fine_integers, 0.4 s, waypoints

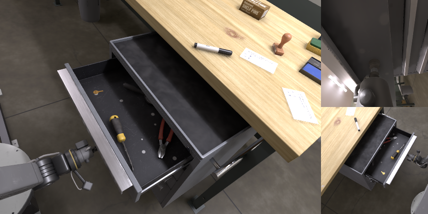R 482 -259 28, 100 0 0, 0 0 -100, 40. Camera 352 -565 651, 47 44 -77, 81 -55 18
48154,-25865,2779,-12090,12102,-12029,4000

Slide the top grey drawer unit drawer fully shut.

56851,-25788,2747,-12095,12101,-12025,4000
